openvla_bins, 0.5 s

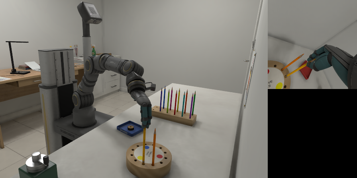R 35 116 618, 0 100 -1, 23 -1 -97, 1, tips 13 32 104, 20 45 105, 5 45 105. Base. Camera 1252, 3 -96 -28

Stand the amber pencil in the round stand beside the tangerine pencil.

127 151 133 128 128 128 0 128 128 128 128 128 128 128 128 128 128 128 128
